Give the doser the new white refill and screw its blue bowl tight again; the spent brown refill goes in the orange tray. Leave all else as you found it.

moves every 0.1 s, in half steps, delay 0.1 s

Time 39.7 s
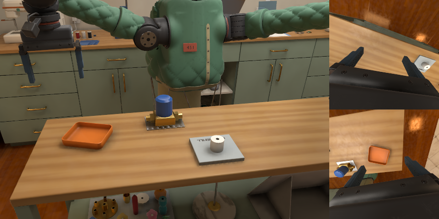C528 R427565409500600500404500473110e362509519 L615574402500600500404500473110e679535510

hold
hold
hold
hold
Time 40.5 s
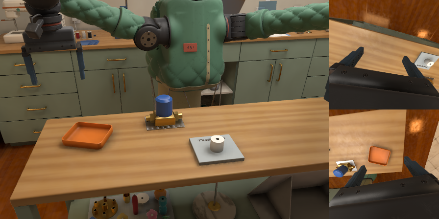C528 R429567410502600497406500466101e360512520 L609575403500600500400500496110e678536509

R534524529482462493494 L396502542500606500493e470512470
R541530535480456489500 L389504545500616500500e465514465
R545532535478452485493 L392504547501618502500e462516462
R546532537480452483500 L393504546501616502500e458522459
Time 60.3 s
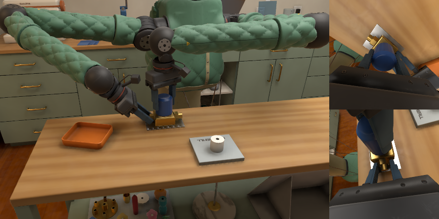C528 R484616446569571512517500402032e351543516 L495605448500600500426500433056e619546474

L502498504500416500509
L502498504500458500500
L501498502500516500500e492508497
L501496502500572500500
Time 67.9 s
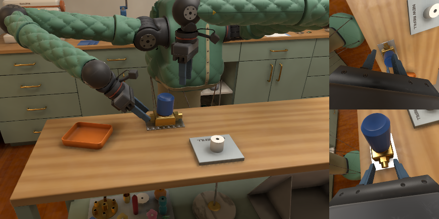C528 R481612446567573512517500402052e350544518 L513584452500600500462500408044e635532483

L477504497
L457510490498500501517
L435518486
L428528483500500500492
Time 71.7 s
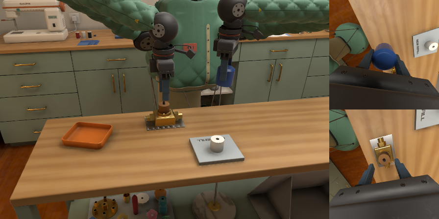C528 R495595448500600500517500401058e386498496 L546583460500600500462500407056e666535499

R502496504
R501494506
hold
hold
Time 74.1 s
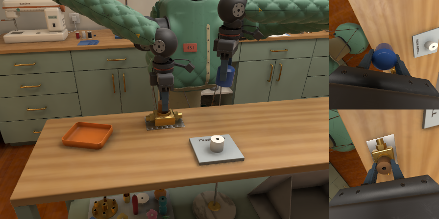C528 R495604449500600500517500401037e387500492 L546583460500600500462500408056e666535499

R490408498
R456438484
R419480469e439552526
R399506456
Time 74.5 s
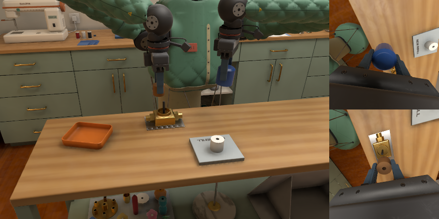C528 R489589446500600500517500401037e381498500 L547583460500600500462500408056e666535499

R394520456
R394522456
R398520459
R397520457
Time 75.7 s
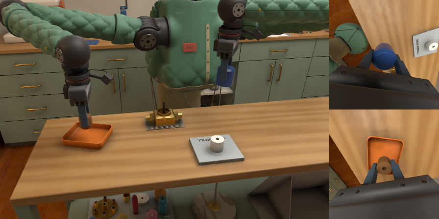C528 R435605423500600500517500401037e351538517 L546583460500600500462500408056e666535499

hold
R499522503
R498546501
R499550503
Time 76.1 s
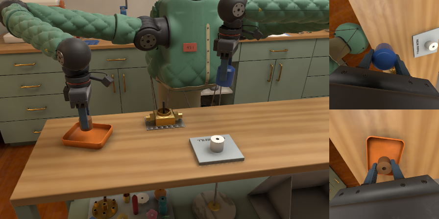C528 R435610423500600500517500401037e351539516 L546583460500600500462500408056e666535499

R502538504500500500513
R502520504
hold
hold
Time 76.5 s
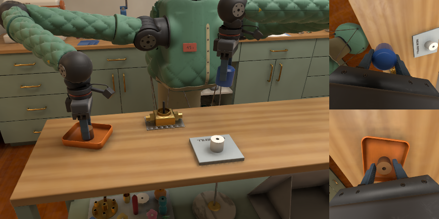C528 R435616423500600500517500401050e351540516 L546583460500600500462500408056e666535499

hold
hold
R501466502500500500507
R505436502500500500512
R530424498
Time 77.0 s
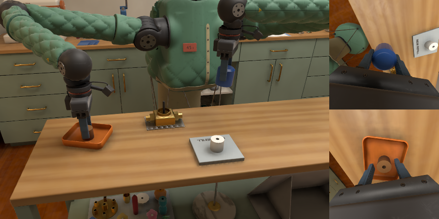C528 R435612423500600500517500401062e351540516 L546583460500600500462500408056e666535499

R559434494
R588454486e565410437
R608478482
R616492481
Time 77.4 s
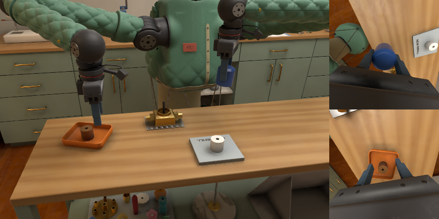C528 R453601420499600500517500401062e363521506 L547583460500600500462500407056e666535499

R614492482
R617490483
R617490484
R619492484
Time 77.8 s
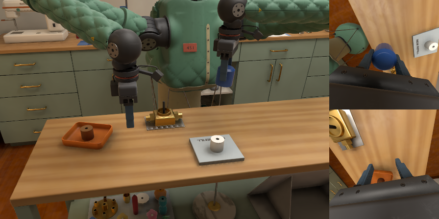C528 R477600416499600500517501401062e383506491 L546583460500600500462500408056e666535499

R616492481
R616492481
R614492482
R617492483e596500430
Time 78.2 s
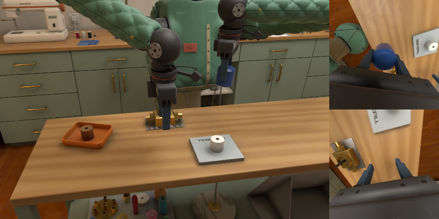C528 R502599411499600501517501401062e404498478 L546583460500600500462500408056e666535499

R614490482e585524429
R614496482e591524433
R608502484e589526438
R588504488e567538443
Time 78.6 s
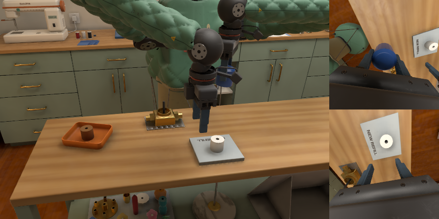C528 R523598407499600501517501401062e418500469 L546583460500600500462500408056e666535499

R561508491e548538455
R529512496
R510512502
R502506504
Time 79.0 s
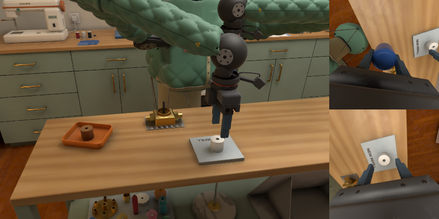C528 R534601406500600500517500401062e428505461 L546583460500600500462500408056e665535499

hold
R501498502
hold
hold
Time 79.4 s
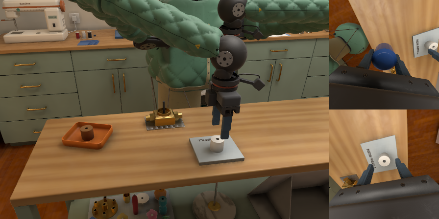C528 R535602406500600500517500401062e428505461 L546583460500600500462500408056e666535499

hold
R498518501498500501494
R496538500498500501487
R496550500
R498544501
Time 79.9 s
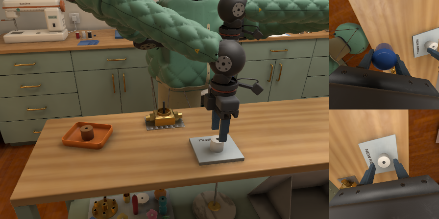C528 R534608405500600500517500401049e428508459 L546583460500600500462500408056e666535499

R499530503
R502514504
hold
hold
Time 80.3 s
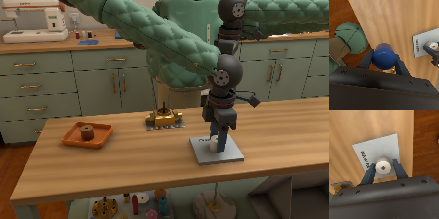C528 R534614405500600500517500401049e429509458 L546583460500600500462500408056e666535499

R501496502500500500481
hold
hold
hold
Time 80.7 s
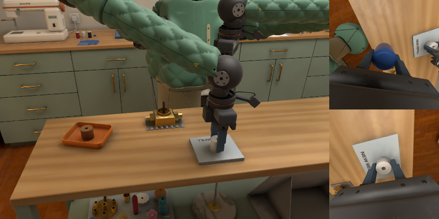C528 R534614405500600500517500401038e429509458 L546583460500600500462500408056e666535499

hold
hold
R501466502
R499434503500500500490
R492412512
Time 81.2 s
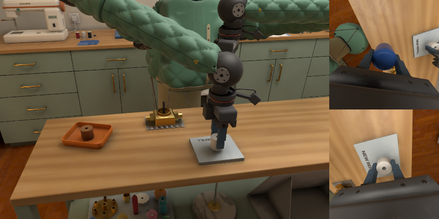C528 R533610405500600500517500401037e428508459 L546583460500600500462500408056e666535499

R482410525
R460436550
R436464575e429498537
R425480589
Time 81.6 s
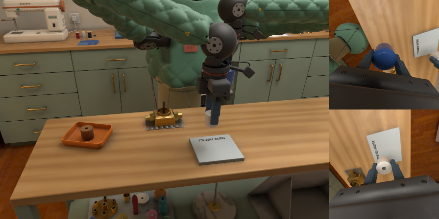C528 R527595413500600499517499401037e421502466 L546583460500600500462500408056e666535499

R425484589
R422484592
R424486591
R425488589e415528550
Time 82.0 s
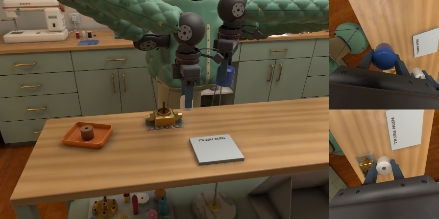C528 R510592431500600499517499401037e401502478 L546583460500600500462500408056e666535499

R428494585
R442500568
R459504550
R479510527
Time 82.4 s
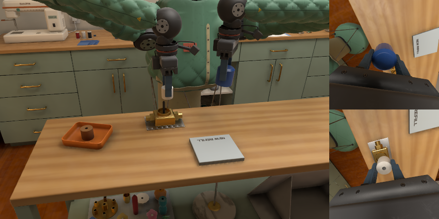C528 R496592448500600499517499401037e381508492 L546583460500600500462500408056e666535499

R494514511
hold
hold
R501496502
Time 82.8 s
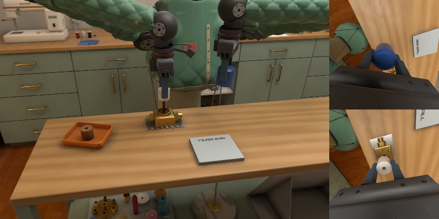C528 R495594449500600500517500401037e380509492 L546583460500600500462500408056e666535499

hold
hold
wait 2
R503498501
hold
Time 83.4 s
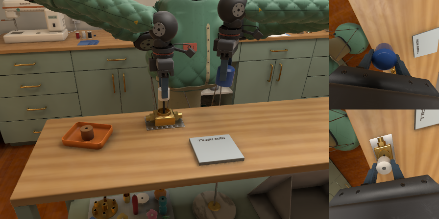C528 R495594449500600500517500401037e380509492 L546583460500600500462500408056e666535499

hold
hold
R501506502
R503518501
R503526501
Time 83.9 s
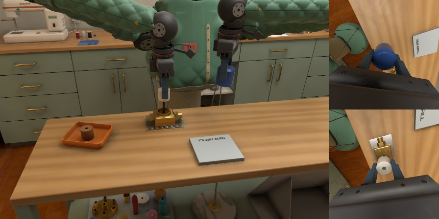C528 R495595448500600500517500401037e380509492 L546583460500600500462500408056e666535499

R501526502
R501532502
R501538502e508522477
R501534502e508518479
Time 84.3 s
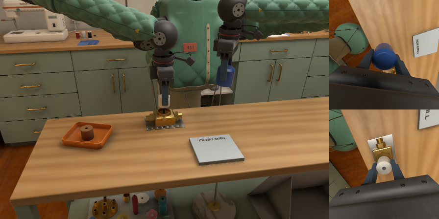C528 R495603448500600500517500401037e381512489 L546583460500600500462500408056e666535499

R501526502e507516482
R501512502e507508486
Re507504491
hold
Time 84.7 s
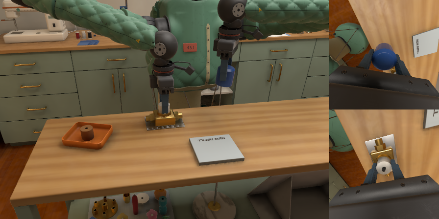C528 R495608448500600500517500401037e381513487 L546583460500600500462500408056e666535499

hold
R501498502500500500515 L469500494
R498498501501500497500 L435504486
R482496499503500486500 L406508479
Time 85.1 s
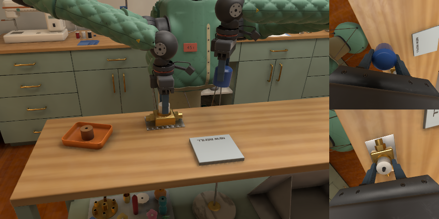C528 R495608448500600500517500401052e381513487 L542583459500600500462500408056e664535497

R465492495503500472500 L390508477498498501500
R452492494506500458500e404586571 L381508477e391500444
R449494493509500450500e402592586 L381508477e387500449
R461500495509500446500e415602580 L388510476498498501500e389508454
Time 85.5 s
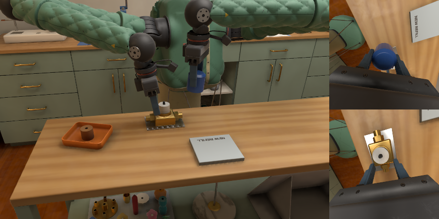C528 R487607447523597504517500401052e367526498 L518586453500600500463500407056e643534486

R474510496509500446500e430618569 L395514478e390514458
R481516497509500446500 L416516482e410516469
R484518498508500449495 L440514487e434516478
R503522503504500463500 L470514496e461516486
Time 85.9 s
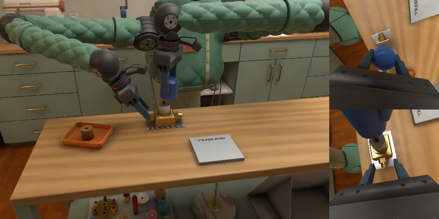C528 R481610445559580511517500402052e350551514 L498589449500600500464500407056e622535478

R520528507502500480494 L494512501
R523520508501500493500 L505506502
R515510504501500497472
hold
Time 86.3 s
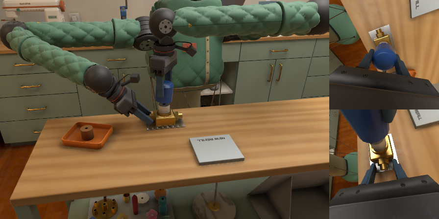C528 R483615446569571512517500402036e348558517 L495592448500600500464500407056e619536477

hold
hold
hold
hold
L503518503
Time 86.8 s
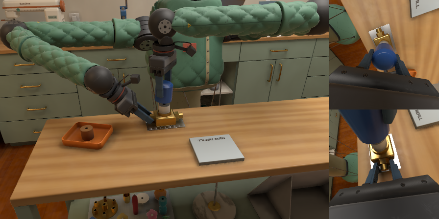C528 R484616446570570512518500402032e348558517 L495592448500600500464500407056e618536477

L506540504
L506548504
L503542503
L501534502
